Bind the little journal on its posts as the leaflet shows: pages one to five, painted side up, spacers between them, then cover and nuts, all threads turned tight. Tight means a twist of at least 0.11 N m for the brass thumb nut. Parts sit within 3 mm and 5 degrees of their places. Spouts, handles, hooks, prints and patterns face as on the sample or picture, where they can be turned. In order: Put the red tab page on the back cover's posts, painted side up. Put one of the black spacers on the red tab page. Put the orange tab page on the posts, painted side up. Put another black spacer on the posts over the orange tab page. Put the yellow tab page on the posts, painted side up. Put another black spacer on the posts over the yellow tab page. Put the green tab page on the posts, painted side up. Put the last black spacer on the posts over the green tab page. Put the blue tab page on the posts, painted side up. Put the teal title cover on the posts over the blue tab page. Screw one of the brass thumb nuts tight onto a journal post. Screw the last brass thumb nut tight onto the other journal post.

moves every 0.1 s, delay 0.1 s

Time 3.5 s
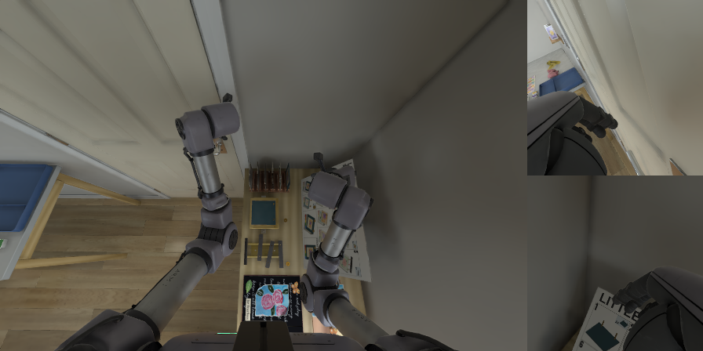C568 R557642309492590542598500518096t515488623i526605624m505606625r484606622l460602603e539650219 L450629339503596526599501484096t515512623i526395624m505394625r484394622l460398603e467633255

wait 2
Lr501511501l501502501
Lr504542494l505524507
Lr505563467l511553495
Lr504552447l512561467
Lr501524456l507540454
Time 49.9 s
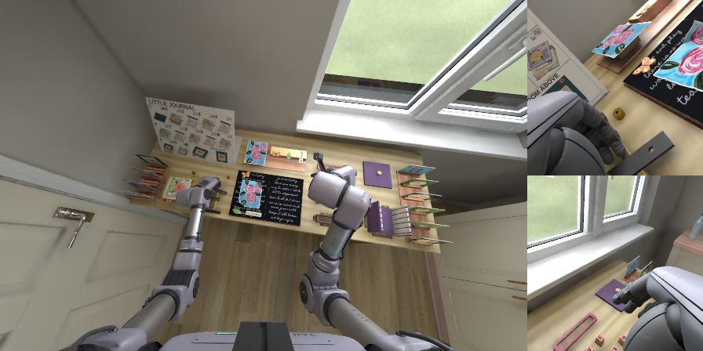C568 R561642310492590542598500518096t515488623i526605624m505606625r484606622l460602603e543649219 L440723319501600503461504408024t515473624i522435624m505434625r489460566l473462559e441650221

Lt500495500i500502501m500504500
Li500503500m500504500
Lt500496500i500503500m500504500
Lt500497500i500504500m500504500
Lt500496500m500504500
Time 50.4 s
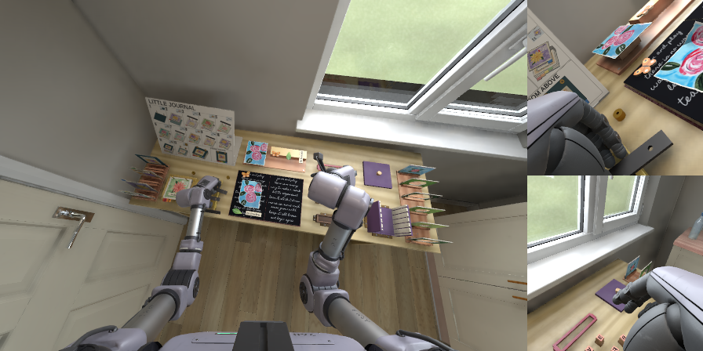C568 R561642310492590542598500518096t515488623i526605624m505606625r484606622l460602603e543649218 L440722319502600504461504408016t515468624i522437625m505438625r489460566l473462559e441650221

Lt500501500i500504500m500499500
Li500505500
Li499506500
Lt500498500i500501500m500501500
L498505496t500493498i500503498m500503499r500499499
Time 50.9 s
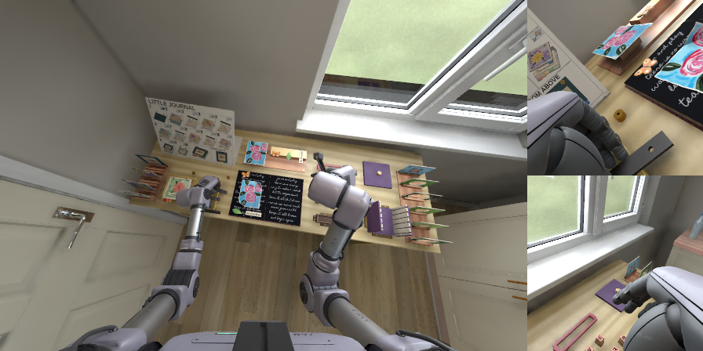C568 R561642310492590542598500518096t515488623i526605624m505606625r484606622l460602603e543650218 L440722320502600504461504408016t515469624i522439626m505438625r489460566l473462559e441650221

Lt501491498i500504498m500504499r500500497l500500498
L498494496m500504499
L498473497t501495499r500500497l500500497
L491460502500499500500t500496499r500500497
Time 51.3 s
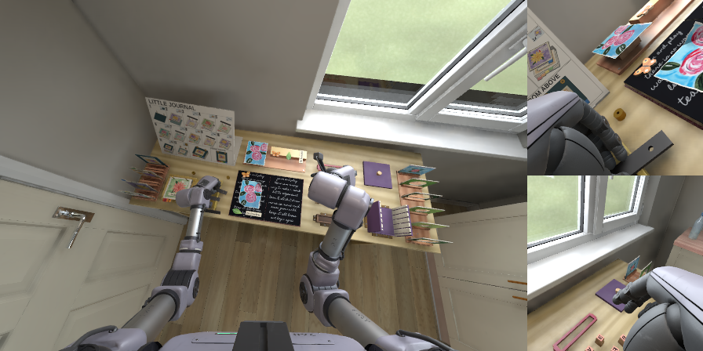C568 R561642309492590542598500518096t515488623i526605624m505606625r484606622l460602603e543650219 L439721319501600503461503408007t515463623i522441625m505441625r489460563l473462558e441651220

L477463508500496500500t500496499i500502499m500502499r500500497l500500498
L466475511499495500500t499505502i500498501m500499501r500500504l500500503
L475488508499496500500t499502502i500501501m500502501
Lt499501502m500502501r500500505
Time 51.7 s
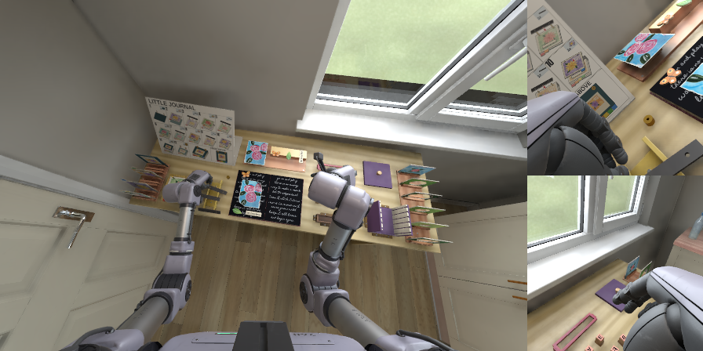C568 R561642309492590542598500518096t515488623i526605624m505606625r484606622l460602603e543649219 L431707321501600503465503406001t516460623i521443624m505443624r489460561l473462556e434650219

L501502499500500500500t500496500i500504500m500504500
Lt500495500i500505500m500505500
Lt500496500i500505500
L504502499t500504500i500497500m500496500
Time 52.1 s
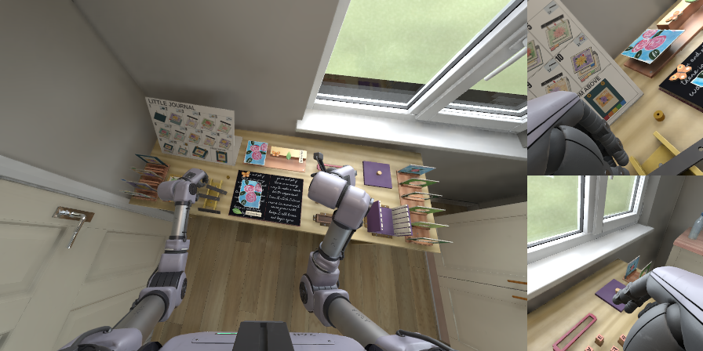C568 R561642309492590542598500518096t515488623i526605624m505606625r484606622l460602603e543649219 L428706322501600503466503406000t515460624i521446625m505447625r489460566l473462559e432649220

L515507495500502500500t500508500i501492500m500491500
L524515492500504500500t500511500i501488500m500488500
L525523492500504500500t500511500i501489500m500489500
L519524494500503500500
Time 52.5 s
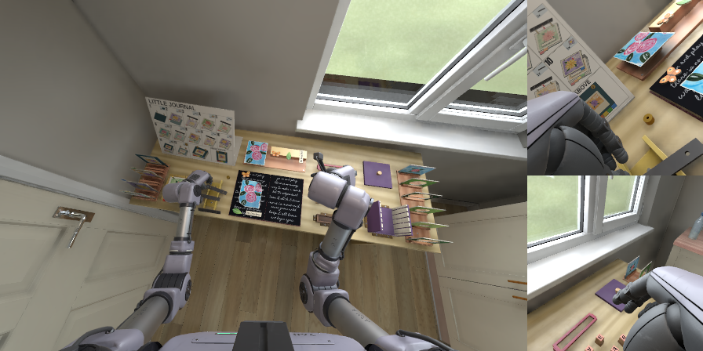C568 R561642309492590542598500518096t515488623i526605624m505606625r484606622l460602603e543649219 L434709320501600503464503407010t515466625i522440625m505440625r489460566l473462559e437650219

L509513498
L502504500
hold
hold
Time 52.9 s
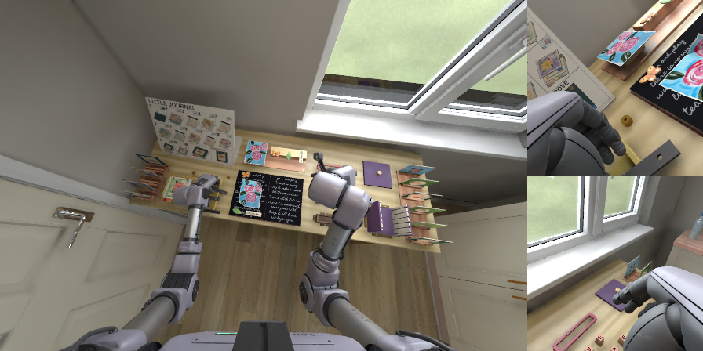C568 R561642309492590542598500518096t515488623i526605624m505606625r484606622l460602603e543649219 L439716319501600503461503408024t515473624i522433625m505433625r489460566l473462559e441651219

L500511500
L500521500500499500500
L500519500
L500512500
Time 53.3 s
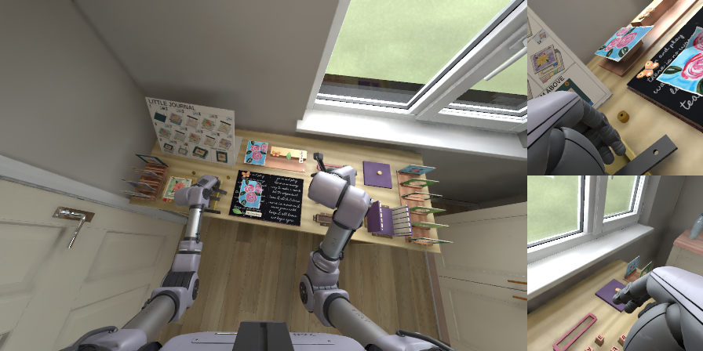C568 R561642309492590542598500518096t515488623i526605624m505606625r484606622l460602603e543649219 L439720319501600503462503408025t515473624i522433625m505433625r489460566l473462559e441651220

L500506500
hold
Lt500495500i500500501m500503500
Lt500494500i500502501m500504500
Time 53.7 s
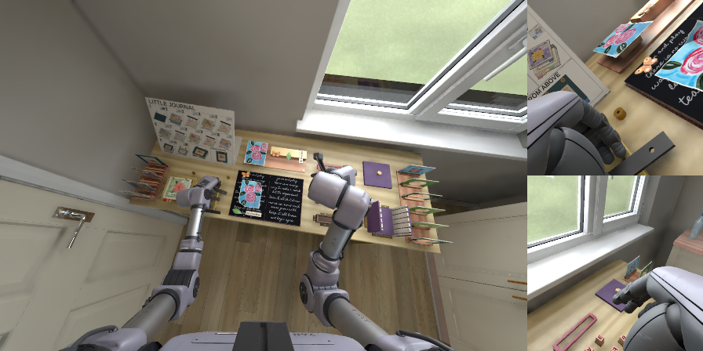C568 R561642310492590542598500518096t515488623i526605624m505606625r484606622l460602603e543650218 L439723319502600503462504408023t515473624i522436624m505433625r489460566l473462559e441650221

Lt500494500m500504500
Lt500495500i500503501m500504500
Lt500495500i500504500m500504500
Lt501500500i500499500m500505500
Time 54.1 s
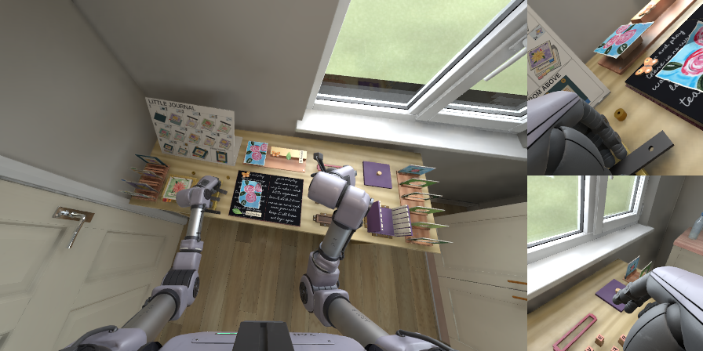C568 R561642310492590542598500518096t515488623i526605624m505606625r484606622l460602603e543649218 L440722320502600504462504408015t515467625i522437625m505437625r489460566l473462559e441650221

Lt501496499i500501500m500501500
Lt501492497i500503499m500502499r500499498l500500499
L498494496t500491497r500500497l500500497
L498474497i500505499m500503499
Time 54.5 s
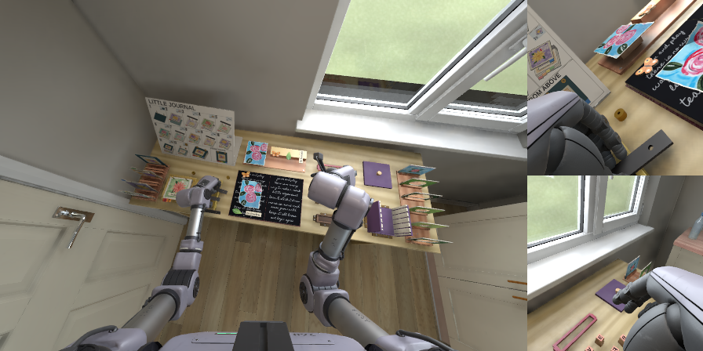C568 R561642310492590542598500518096t515488623i526605624m505606625r484606622l460602603e543650219 L439722319502600503462504408012t515465624i522438625m505438625r489460565l473462559e441651220

L491461502500498500500m500503498r500500497
L477463508500496500500t501494499m500505498r500500497l500500498
L464474511500495500500t502493498i500503499l500500498
L458486513500495500500t501492498i500503499r500500497l500500498
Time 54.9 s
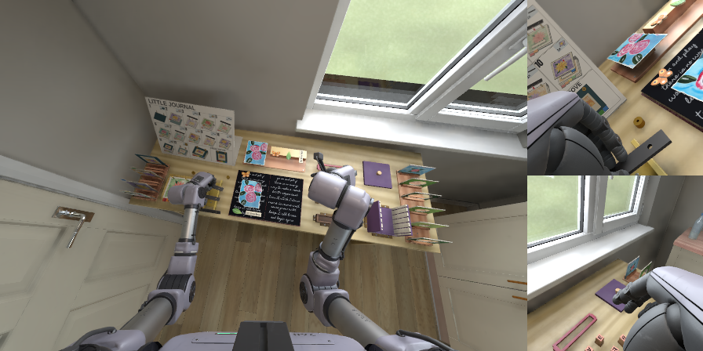C568 R561642309492590542598500518096t515488623i526605624m505606625r484606622l460602603e543649219 L435709320501600503465503406008t515463623i522440625m505439625r489460562l473462556e437650218

L455494514500494500500l500499498
L453496514500493500500i500502499r500499497l500499498
L454496514500493500500t499507503i500497502m500498502r500500507l500500506
L471498509t499504503i500501502m500502502
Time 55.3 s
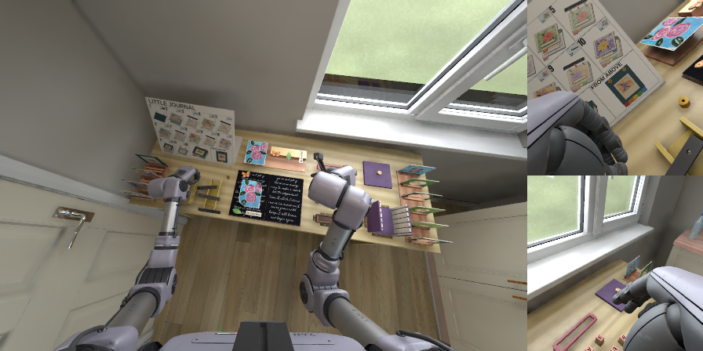C568 R561642309492590542598500518096t515488623i526605624m505606625r484606622l460602603e543649219 L415705326501600503473503404000t516456622i521443624m505443624r489460558l473462553e424647223

L491499503t500502502i500501501
Lt500497501i499506500m500505500
Li499507500m500506500
L500500500500500500500t500497499i500503499m500502499l500500499
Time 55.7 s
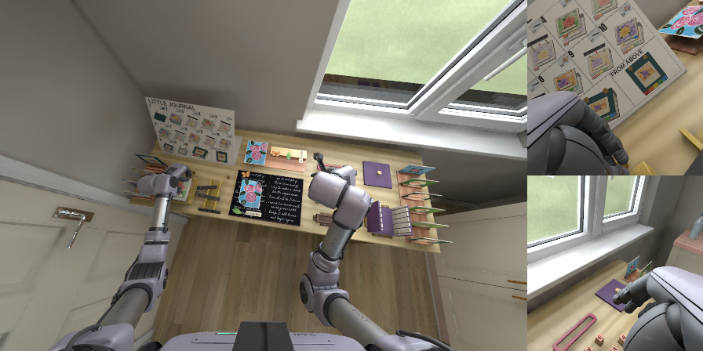C568 R561642309492590542598500518096t515488623i526605624m505606625r484606622l460602603e543649219 L408704328501600503477503403000t515459624i521444626m505445626r489460566l473462560e419645226

L512506495499496497500t500500499i500499499m500498499
L527514489497490492500t500507499i501492499m500491499
L535526486497488490500t500514500i501487500m500487500
L533534487497488491500t500514500m500488500l500500501
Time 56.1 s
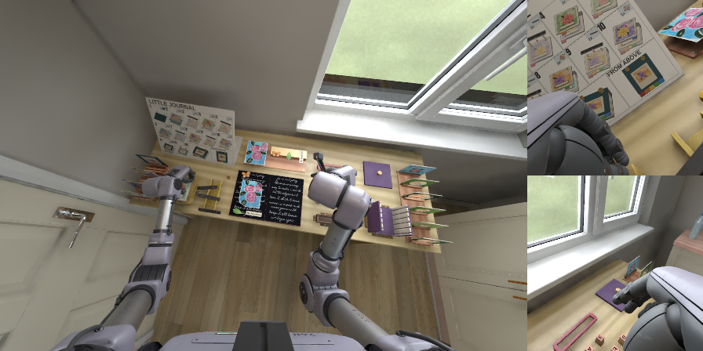C568 R561642309492590542598500518096t515488623i526605624m505606625r484606622l460602603e543649219 L413707326506600501483502401000t515459624i521444625m505445625r489460566l473462559e423646224

L522526491498492494500
L510512496t500504500
Li500499500m500500501
hold
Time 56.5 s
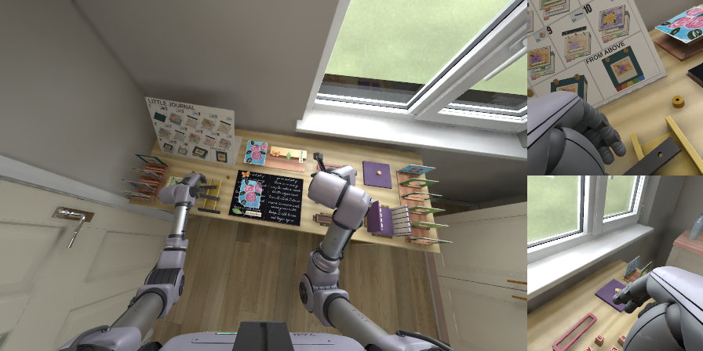C568 R561642309492590542598500518096t515488623i526605624m505606625r484606622l460602603e543649219 L424717322516599500496501400024t515472624i522434625m505433625r489460566l473462560e431649222

hold
L500508500
L500518500
L501519499
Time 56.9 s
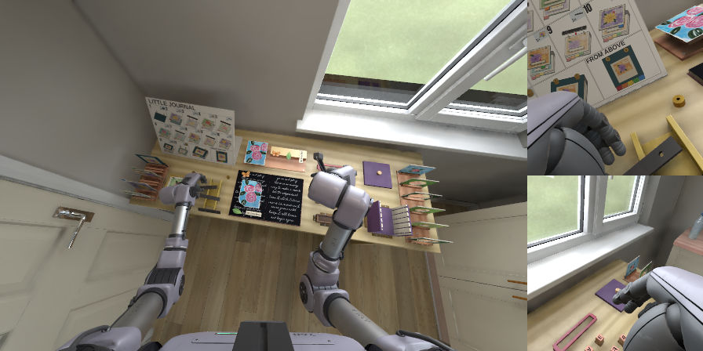C568 R561642309492590542598500518096t515488623i526605624m505606625r484606622l460602603e543649219 L423718322515599500495501400025t515473624i522433625m505434626r489460566l473462560e431649222

L500513499
L499507500
hold
hold
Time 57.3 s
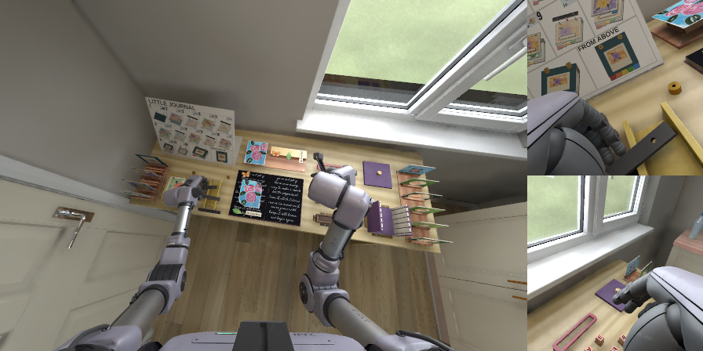C568 R561642309492590542598500518096t515488623i526605624m505606625r484606622l460602603e543649219 L423724322516599500495501400025t515473624i522433625m505434626r489460566l473462560e432648225

Li500501500m500501500
Lt500496500i500504500m500505500
Lt500495500i500505500m500506500
Li499505500m500506500
Lt500496500i499505500m500506500
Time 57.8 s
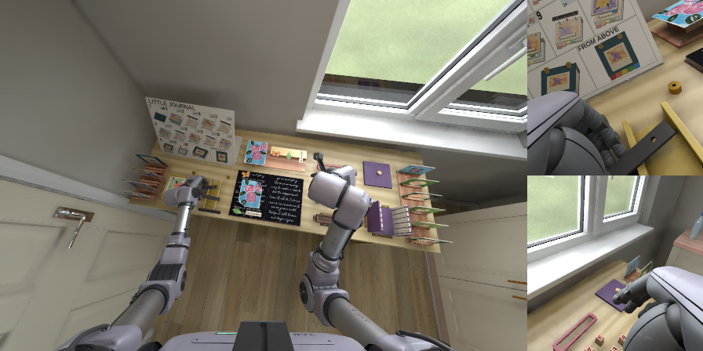C568 R561642309492590542598500518096t515488623i526605624m505606625r484606622l460602603e543649219 L423725322516599500495501400017t515470624i522437626m505438626r489460566l473462560e432648225

Lt500499500i500501500m500502499
Lt501494498i500502499m500503498r500500499l500500499
Lt501489497i500504498m500504497r500500497l500500497
hold
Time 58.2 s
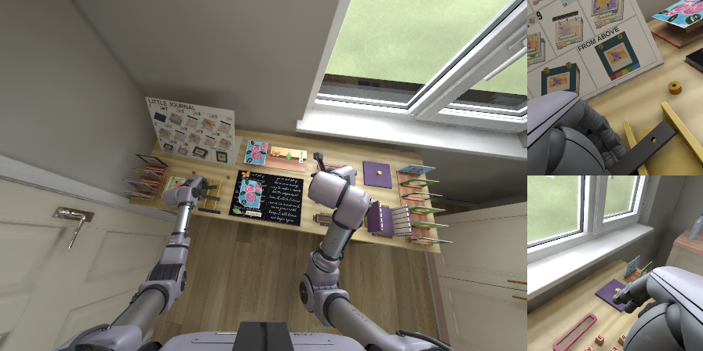C568 R561642309492590542598500518096t515488623i526605624m505606625r484606622l460602603e543649219 L423725322516599500495501400016t515470624i522438625m505440626r489460566l473462559e432648225

Li500505498m500505498r500500497
Lt501490497r500500497l500500498
Ll500500498
Li500505499r500500497l500500498
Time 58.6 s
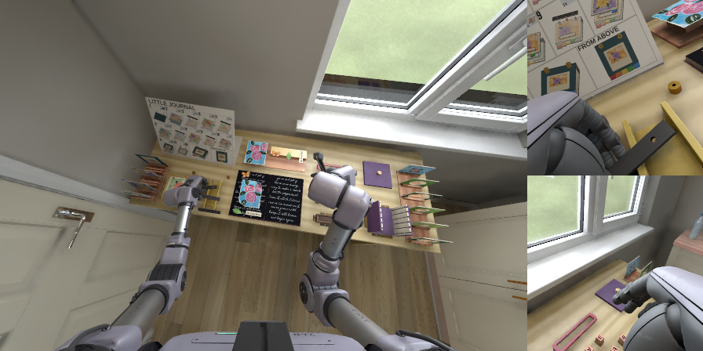C568 R561642309492590542598500518096t515488623i526605624m505606625r484606622l460602603e543649219 L423725322516599500495501400015t515469624i522439625m505440625r489460562l473462556e432648224

Lr500499497l500500498
L502495500
L503487500r500499497l500499498
L505477500
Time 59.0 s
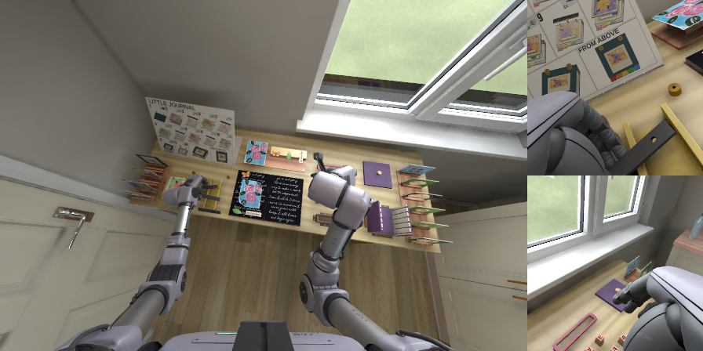C568 R561642309492590542598500518096t515488623i526605624m505606625r484606622l460602603e543649219 L424723322516599500495501400015t515469624i522438625m505440625r488459558l473462554e432649224

L506469500
L500461501500501501500r500499499l500499498
L489458504500502502500
L473468509501503505500
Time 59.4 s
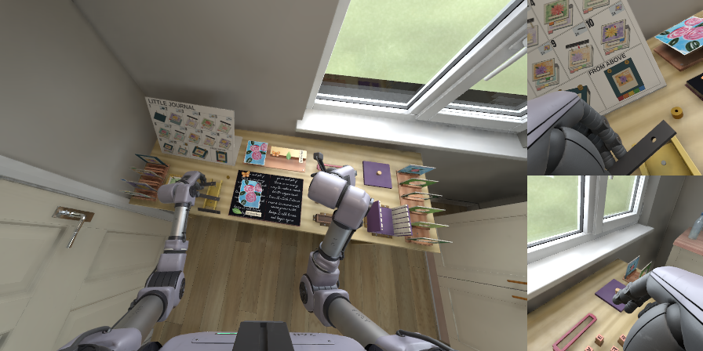C568 R561642309492590542598500518096t515488623i526605624m505606625r484606622l460602603e543649219 L424708322514599500494501400015t515469624i522438625m505440625r488458556l472461552e431649220

L459486513502506509500
L453497515502507511500
L449499517503507512500
L453503516502505509500
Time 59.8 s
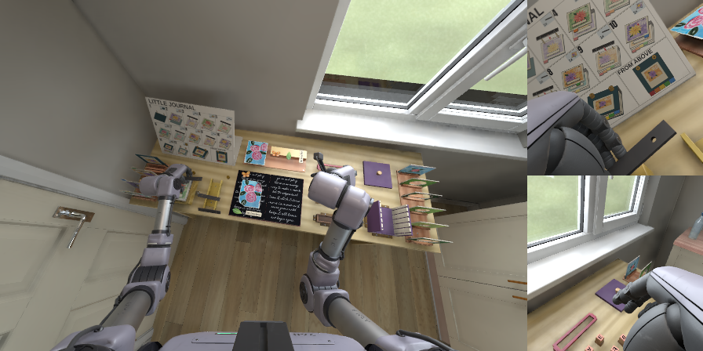C568 R561642309492590542598500518096t515488623i526605624m505606625r484606622l460602603e543649219 L406702328501600502486502401015t515469624i522438625m505440625r488458556l472460551e421646224

L461506513501503505500
L474506509
hold
L499501500
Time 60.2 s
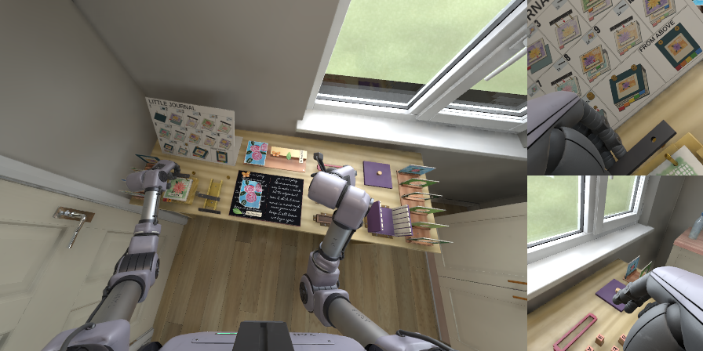C568 R561642310492590542598500518096t515488623i526605624m505606625r484606622l460602603e543649219 L391704333494600504481502402015t515469624i522438625m505440625r488458556l472460551e414641232

hold
hold
L500501499500501500500
L500503497500502500500
L499504496500502501500
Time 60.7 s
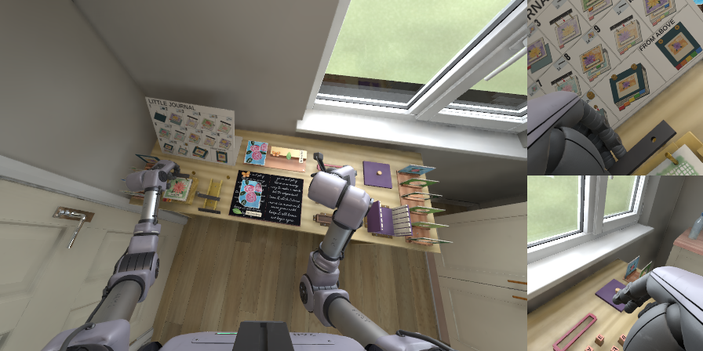C568 R561642309492590542598500518096t515488623i526605624m505606625r484606622l460602603e543649219 L391705333494600504481503402015t515469624i522438625m505440625r488458556l472460551e414641233

L499505496500502500500
L500505497500502500500
L499504498500502500500
L500503498
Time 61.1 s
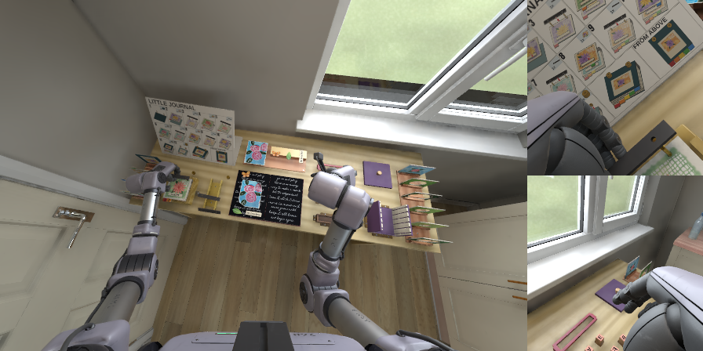C568 R561642309492590542598500518096t515488623i526605624m505606625r484606622l460602603e543649219 L391707331494600504478503403015t515469624i522438625m505440625r488458556l472460551e413641232

L500503499
L500503500
L501503501
L500502501
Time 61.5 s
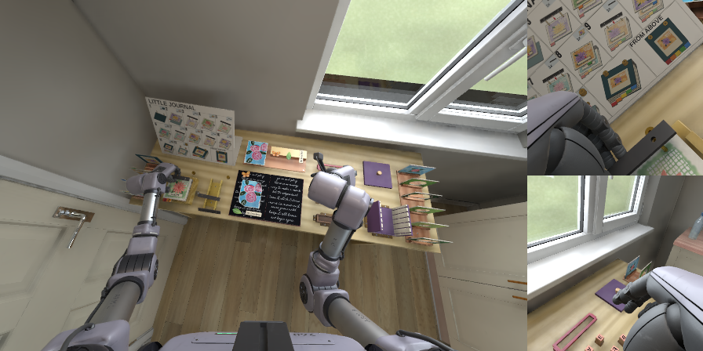C568 R561642309492590542598500518096t515488623i526605624m505606625r484606622l460602603e543649219 L391708331494600504477503403015t515469624i522438625m505440625r488458556l472460551e413641232

L500503500
L500505500
L500506500
L500505500
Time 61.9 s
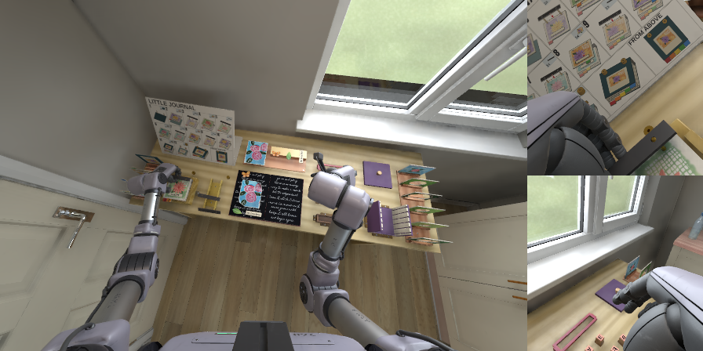C568 R561642309492590542598500518096t515488623i526605624m505606625r484606622l460602603e543649219 L391710331494600504477503403015t515469624i522438625m505440625r488458556l472460551e414641233

L500505500
L500506500
L500505500
L500503500
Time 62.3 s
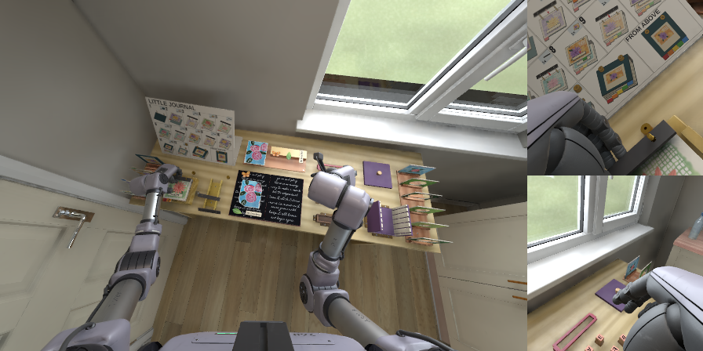C568 R561642309492590542598500518096t515488623i526605624m505606625r484606622l460602603e543649219 L391712331494600504477503403015t515469624i522438625m505440625r488458556l472460551e414640234

hold
hold
Lt500491498m500504499l500499500
Lt500496499i500502499m500502499
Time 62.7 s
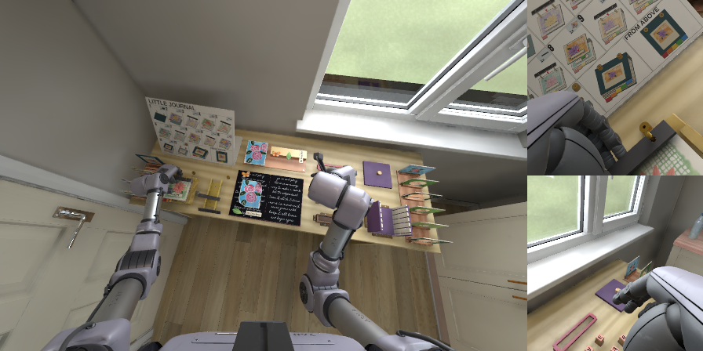C568 R561642309492590542598500518096t515488623i526605624m505606625r484606622l460602603e543649219 L391713331494600504477503403015t515469624i522438625m505440625r488458556l472460551e415640234

Lt500501500i500499500m500500499l500501500
Lm500499500l500501500
Li500499500m500499500
Lt500501500i500499500m500499500
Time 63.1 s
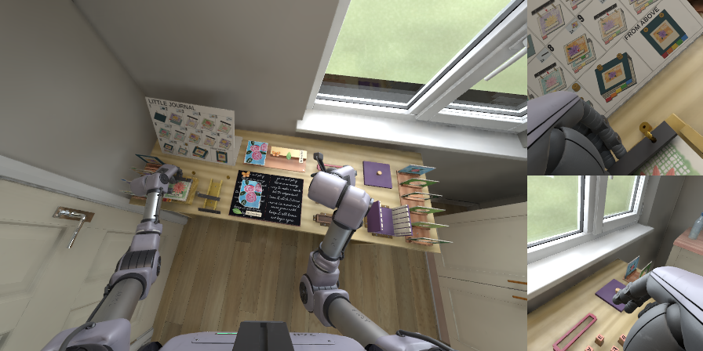C568 R561642309492590542598500518096t515488623i526605624m505606625r484606622l460602603e543649219 L391713331494600504477503403017t515470624i522437625m505439625r488458556l472461551e415640234

Lt500502500i500498500m500498500
Lt500504500i500497500m500497500
Lt500502500i500497500m500496500r500501502l500500502
Lr500501505l500501504
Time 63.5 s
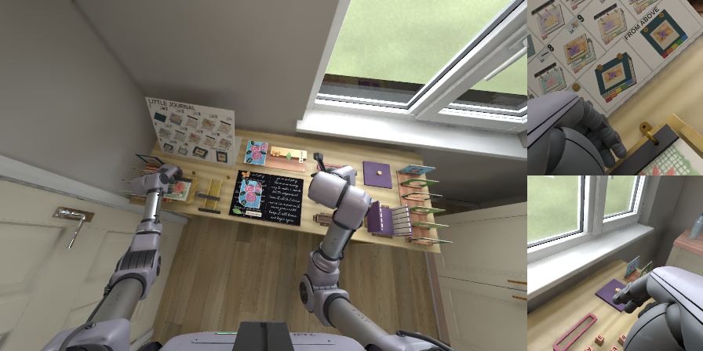C568 R561642309492590542598500518096t515488623i526605624m505606625r484606622l460602603e543649219 L391713331494600504477503403021t515472624i522435625m505436625r488458556l472461551e415640234

L500499500m500498500r500501505l500501505
L499486499500500501500r500501506l500501505
L497468497500500502500t500499500i500501500m500501500r500501506l500501505
L486462488501500507500t500496500i500504500m500505500
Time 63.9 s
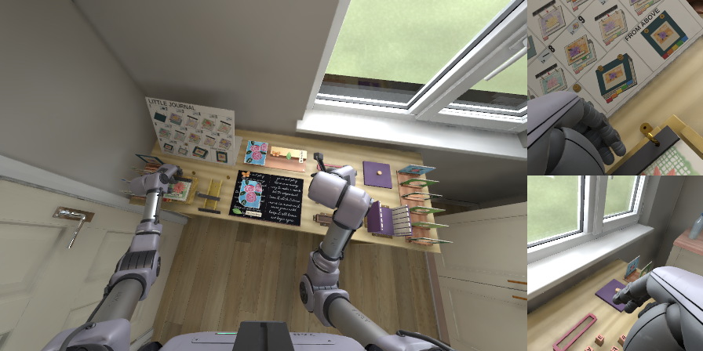C568 R561642309492590542598500518096t515488623i526605624m505606625r484606622l460602603e543649219 L391711331494600504477503403025t515473624i522434625m505433625r489459561l473462556e414641233

L474467477503499512500t500495500i500505500
L466473470504499516500t500499500i500501500m500501500
L461479470504499518500t501495499i500502499m500502499r500500499l500500499
L458484472505499518500t500499500i500501500m500501500r500501500l500499500
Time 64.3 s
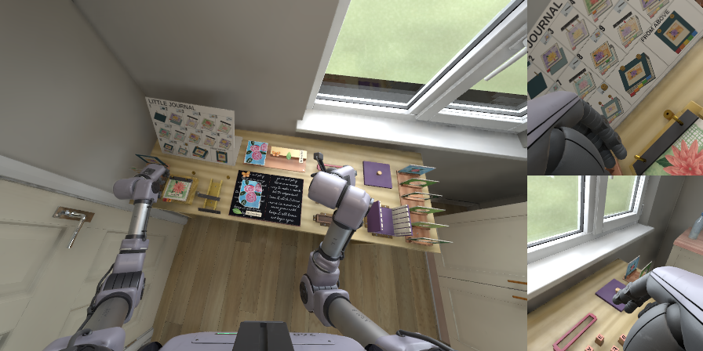C568 R561642309492590542598500518096t515488623i526605624m505606625r484606622l460602603e543649219 L381696322478597507478502403017t515469624i522437625m505438625r489460566l473462560e405640218

L455489472505499518500t501498500m500502500r500501500l500500499
L452495473504499517500t501496499i500503500m500503499r500500499l500500499
L452499475503499516500t500501500i500500501m500501500r500500499l500501500
L466501483503499512500t500501500i500499500m500499500r500500501l500500501
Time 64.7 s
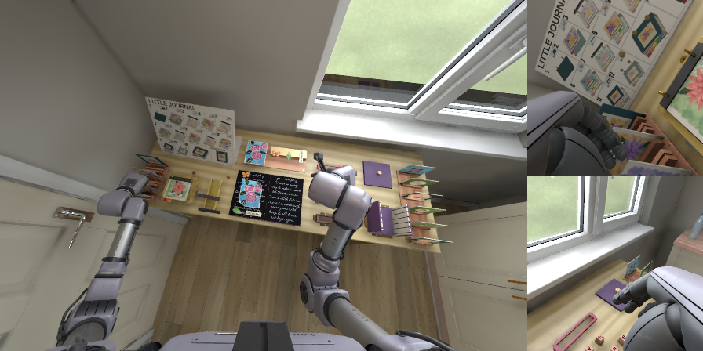C568 R561642309492590542598500518096t515488623i526605624m505606625r484606622l460602603e543649219 L361690311453587513478503402013t515467624i522439625m505439625r489460566l473462559e395634203

L486501493i500499500r500500501
hold
hold
L494509501
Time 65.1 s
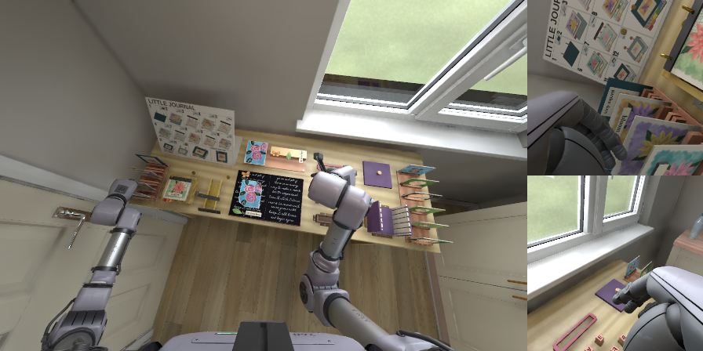C568 R561642310492590542598500518096t515488623i526605624m505606625r484606622l460602603e543649219 L352690306444582515479503402014t515468624i522438625m505438625r489460566l473462560e392632200

L488517502
L486520503
L487518503i500502500m500501500
L492511502t500496500i500505500m500505500
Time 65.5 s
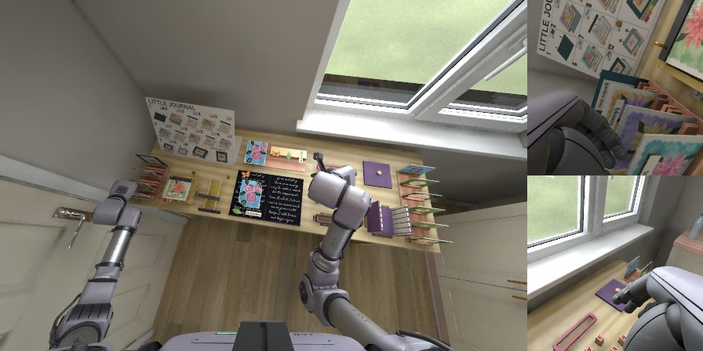C568 R561642309492590542598500518096t515488623i526605624m505606625r484606622l460602603e543649219 L348696307444582515479503402014t515468624i522438625m505438625r489460566l473462560e394634204

hold
Li500505500m500505500
Lt500497500i500505500m500505500
Lt500497500i499505500m500505500
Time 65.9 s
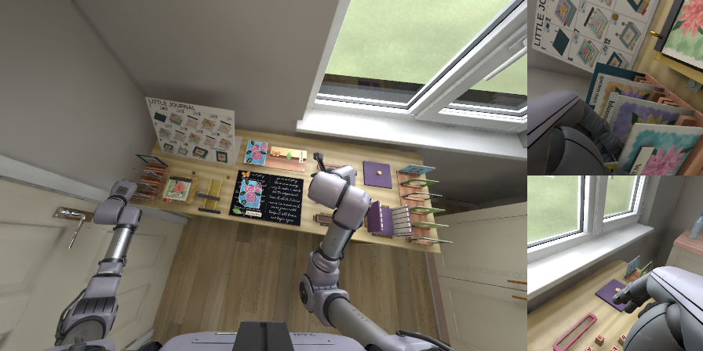C568 R561642309492590542598500518096t515488623i526605624m505606625r484606622l460602603e543649219 L346699307444582515479503402006t515464624i521443625m505443625r489460566l473462560e395634206

Li500505500m500505500
Lt500497501
Lt500497499i500503499m500501499
Lt501488496i500506497m500504497r500499498l500500498
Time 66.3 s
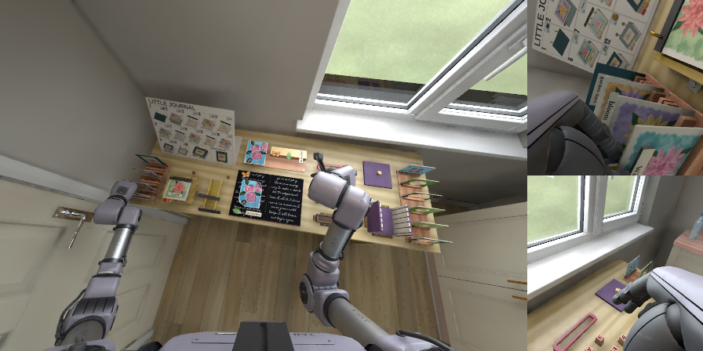C568 R561642309492590542598500518096t515488623i526605624m505606625r484606622l460602603e543649219 L346699308444582515479503402000t515463625i521448626m505448626r489460566l473462560e395634206

Lt502481491i499510495m500508495r500500497
Lt502480491m500509495r500500497l500500497
L500497500t502481492i499512495m500509495r500500497
L500479499r500500497l500500498
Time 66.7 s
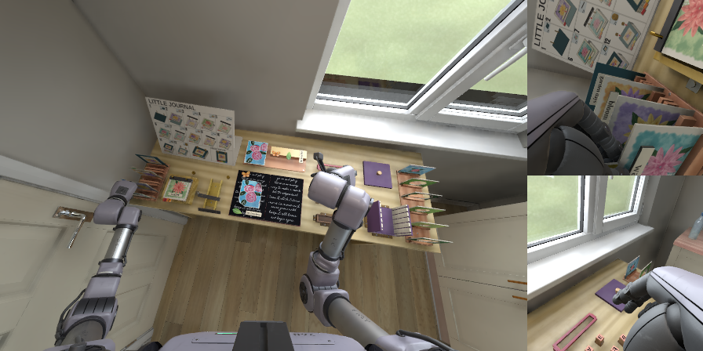C568 R561642309492590542598500518096t515488623i526605624m505606625r484606622l460602603e543649219 L346699307444582515479503402000t515460623i521448625m505449624r489460563l473462558e395634206

L502459498r500500497l500500498
L507449497m500509496r500500497l500500498
L514449496
L519450495499498497500r500499497l500499498
